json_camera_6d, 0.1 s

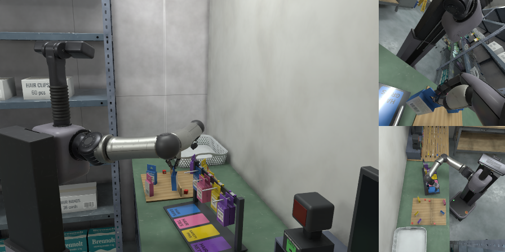R -69 179 1370, 0 96 27, -100 -3 8, 0, tips 12 34 105, 20 45 106, 6 45 105, -8 36 48. Base. Camera 721, 1 -97 -26
{"arm": {"position": [-0.069, 0.179, 1.370], "rotation": [-0.082, 0.271, -0.959, -0.997, -0.026, 0.078], "gripper": 0.000, "thumb": [0.012, 0.034, 0.105], "index": [0.020, 0.045, 0.106], "middle": [0.006, 0.045, 0.105], "ring": [-0.008, 0.036, 0.048]}, "base": [0.000, 0.000, 0.000]}

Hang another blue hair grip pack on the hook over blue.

{"arm": {"position": [-0.058, 0.184, 1.326], "rotation": [0.306, 0.249, -0.919, -0.952, 0.065, -0.299], "gripper": 0.000, "thumb": [0.013, 0.043, 0.102], "index": [0.019, 0.041, 0.104], "middle": [0.005, 0.041, 0.103], "ring": [-0.008, 0.036, 0.048]}, "base": [0.000, 0.000, 0.000]}
